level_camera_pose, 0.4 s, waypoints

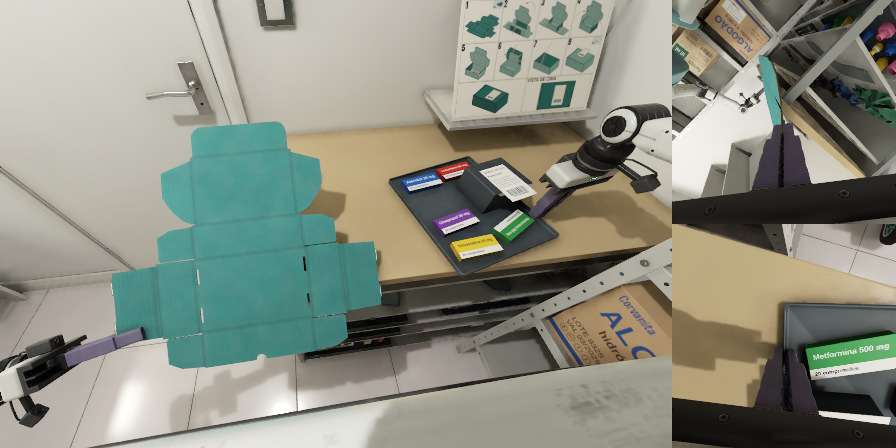R 514 492 420, 5 99 9, -97 7 -25, 6. L -389 528 137, 93 4 38, -26 79 55, 2. Base. Head -8 52. Camera 1352, 0 79 61, 100 0 0
R628623355505599509403507475006 L403632284593504538474579555002 B500500500 E500500

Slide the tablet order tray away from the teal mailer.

R629623354506600508403508477020 L412630285592510537475589539000 E499500
